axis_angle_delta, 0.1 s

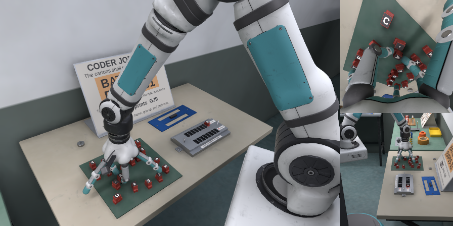R 501 10 25, 0 0 -100, 76 -65 0, 91, tips 0 -22 147, 112 -36 129, 12 16 147, -69 95 129, -112 -36 129. Camera 174 427 604, 33 -77 -55, -90 -43 6

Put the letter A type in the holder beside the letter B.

position: 0.0 0.0 0.0; gripper: 8.8; thumb: 0.0 0.3 0.0; index: 0.0 0.0 0.0; middle: 0.0 -0.1 0.0; ring: 0.0 0.0 0.0; little: 0.0 0.0 0.0
